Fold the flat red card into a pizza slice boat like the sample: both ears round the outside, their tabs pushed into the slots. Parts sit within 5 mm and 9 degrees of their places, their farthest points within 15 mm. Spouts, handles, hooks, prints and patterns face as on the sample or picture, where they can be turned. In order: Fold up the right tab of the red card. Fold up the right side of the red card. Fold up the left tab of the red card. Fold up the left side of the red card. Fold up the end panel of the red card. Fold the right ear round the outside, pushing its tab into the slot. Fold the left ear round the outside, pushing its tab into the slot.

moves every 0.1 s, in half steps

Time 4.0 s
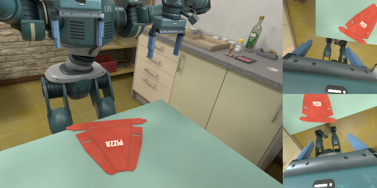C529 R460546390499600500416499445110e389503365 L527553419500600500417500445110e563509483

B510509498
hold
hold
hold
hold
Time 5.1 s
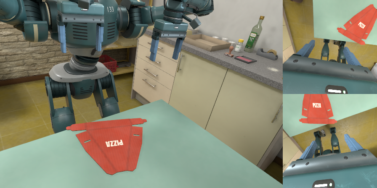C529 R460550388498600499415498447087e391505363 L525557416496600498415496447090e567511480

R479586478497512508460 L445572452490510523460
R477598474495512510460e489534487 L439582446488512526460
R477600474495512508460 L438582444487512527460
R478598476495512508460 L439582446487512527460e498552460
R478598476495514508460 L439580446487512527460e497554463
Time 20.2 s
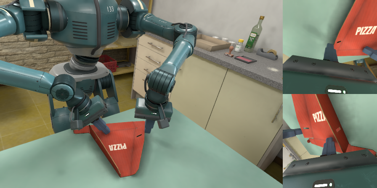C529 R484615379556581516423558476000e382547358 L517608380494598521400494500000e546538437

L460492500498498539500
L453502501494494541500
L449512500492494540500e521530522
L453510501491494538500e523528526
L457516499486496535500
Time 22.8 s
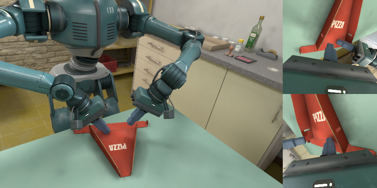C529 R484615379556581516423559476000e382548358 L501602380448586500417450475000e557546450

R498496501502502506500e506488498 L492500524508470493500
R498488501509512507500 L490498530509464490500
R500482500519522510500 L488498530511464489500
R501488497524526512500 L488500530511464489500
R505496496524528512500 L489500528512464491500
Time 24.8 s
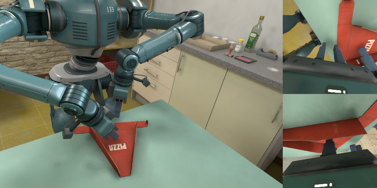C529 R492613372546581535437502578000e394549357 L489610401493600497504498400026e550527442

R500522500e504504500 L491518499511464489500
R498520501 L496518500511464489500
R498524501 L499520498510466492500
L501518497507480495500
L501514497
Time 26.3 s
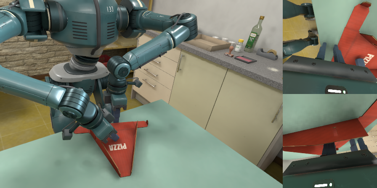C529 R492614372548580535440500580000e394549357 L488615399497600505533506406024e545530437

L505474485482500532500
L507472480478502532500
L509472473480504531500
L511476468483506528500
L514482463487504522500
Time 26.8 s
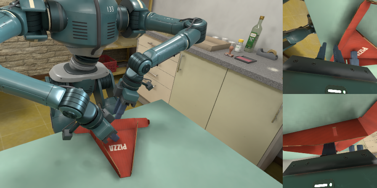C529 R492614372548581535440501580000e394549357 L489608396469595492530501405024e558534450

L514488463490500519500
L511494468493498515500
L510498477494500513500
L509488484494500513500
L510478492494500513500
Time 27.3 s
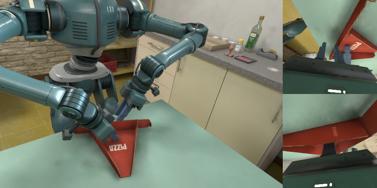C529 R492614372548580535440501580000e394549357 L491605390455589487529500404026e561539454

L517490500
L526512507499500503500
L527536513e512508521
L522544513e508514516
L515528499
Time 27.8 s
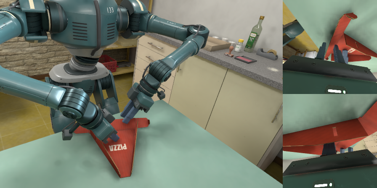C529 R492614372548580535440501580000e394550357 L496609392452587485529500404026e564542460

L511506483
L511494472
L509492469
L510496475
L507502485
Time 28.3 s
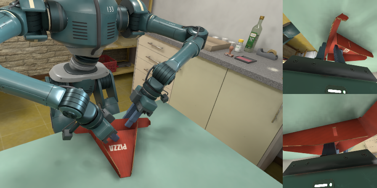C529 R492614372548580535440501580000e394549357 L498608387452587485529500404027e563543457

L503504492
hold
hold
L501502497500498500474
hold
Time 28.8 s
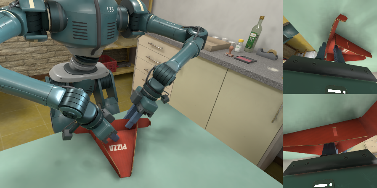C529 R492614372548580535440501580000e394549357 L499608386452587485530500405022e562543457

L501502497500500500500
hold
hold
hold
R497522503
R497508503 L500504500
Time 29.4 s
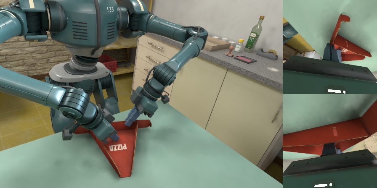C529 R492614372548580535440501580000e394549357 L499608385452587484529499404001e562543457

R497496503 L502506499
R497492503
hold
hold
hold
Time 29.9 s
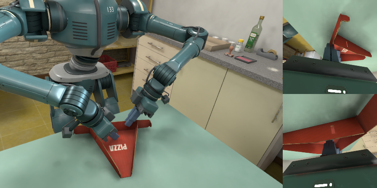C529 R492613372546581535440500580000e394548357 L499608385452587485529499404001e562543457

R493486494499512503526
R485468489498526505500
R469450491497532508500
R456444496495532510500
R437452503495530510500
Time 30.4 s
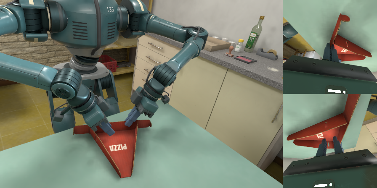C529 R485604370548585523458500591026e386540357 L499608385452587485529499404001e562543457

R422468508497528508500
R414486511498518505500e418482527
R416498509e416492532
R425510501501502502500
R435524493
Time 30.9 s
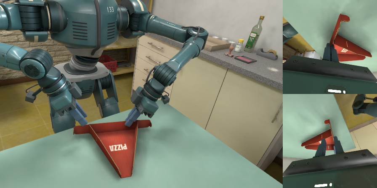C529 R464600372548587514471501596026e365536364 L499608385452587485529499404001e562543457

R457542493
R476552494
R492544490500498500500
R502530484500494500500
R514516475500486500500
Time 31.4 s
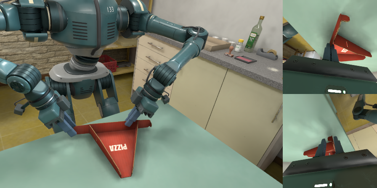C529 R458610370547587515469500595026e361540367 L499608385452587485529499404001e562543457

R523504470500476500500
R531500469500472500500
R538500475500472500500
R537500486500476500500e553498477
R535498495500480500500
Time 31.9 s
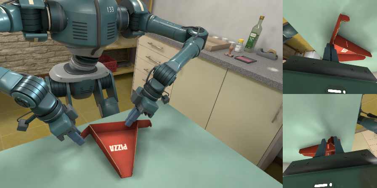C529 R466611363542587526448499585026e372541361 L499608385452587485530499404001e562543457

R525498503500488500500
R515502507500494500500
R507502506
hold
hold
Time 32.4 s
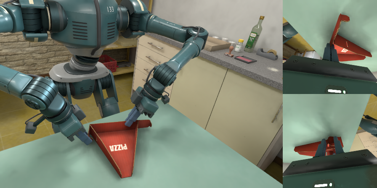C529 R470611364541587529443500582026e377541359 L499608385452587485530499404001e562543457

R502500499
hold
hold
hold
R505504502500492500500
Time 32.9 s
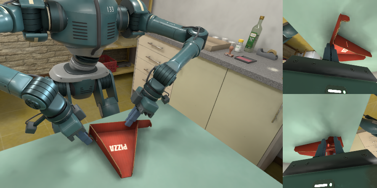C529 R470611364541587529443500582026e377541359 L499608385452587485530499404001e562543457

R511506506502486499500
R512506508502484499500
R507502506500486500500
R504500505500490500500
R506500504500494500500
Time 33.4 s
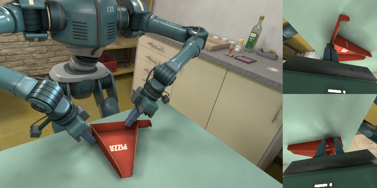C529 R472611366537586534433499575026e381542358 L499608385452587485530499404001e562543457

hold
R503502501
hold
hold
hold
hold
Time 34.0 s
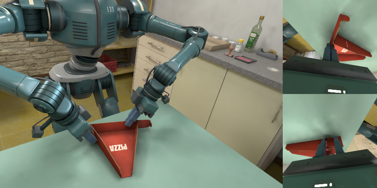C529 R472612366537587534433499574026e381542358 L499608385452587485530499404001e562543457

R505500492500512500500
R511500485500522500500
R514500486500522500500
R513500495500516500500
R514500503500510500500
